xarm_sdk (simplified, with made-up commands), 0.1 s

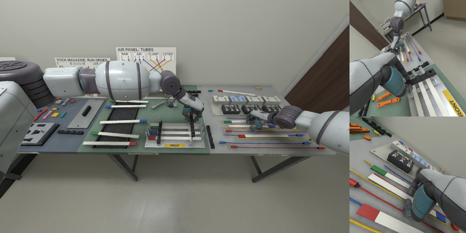R 664 -497 821, 0 0 -100, 100 -2 0, 5, tips 24 39 133, 27 74 135, 9 55 79. L 614 -95 952, 0 -2 -100, -5 100 -2, 3, tips 21 -41 153, 24 -74 155, 9 -55 79. Base. Head 0 48. Camera 196 0 1437, 67 0 -74, 0 -100 0
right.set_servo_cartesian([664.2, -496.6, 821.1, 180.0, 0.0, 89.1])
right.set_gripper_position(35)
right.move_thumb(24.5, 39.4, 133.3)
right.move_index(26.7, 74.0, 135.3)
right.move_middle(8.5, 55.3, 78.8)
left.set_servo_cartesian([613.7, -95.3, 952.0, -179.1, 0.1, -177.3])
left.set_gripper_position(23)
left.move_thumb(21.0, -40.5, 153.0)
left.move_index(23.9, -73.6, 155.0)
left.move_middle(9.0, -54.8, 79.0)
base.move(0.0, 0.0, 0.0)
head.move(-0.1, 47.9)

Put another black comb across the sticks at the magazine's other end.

right.set_servo_cartesian([663.2, -496.9, 817.0, 180.5, 0.1, 89.1])
right.set_gripper_position(0)
right.move_thumb(26.2, 47.4, 129.5)
right.move_index(27.7, 68.1, 133.2)
right.move_middle(8.5, 55.3, 78.7)
left.set_servo_cartesian([614.3, -95.3, 946.8, -179.1, -1.2, -177.3])
left.set_gripper_position(0)
left.move_thumb(22.9, -52.1, 149.9)
left.move_index(25.3, -62.6, 151.7)
left.move_middle(8.9, -54.9, 78.9)
base.move(0.0, -0.1, 0.0)
head.move(0.0, 47.8)
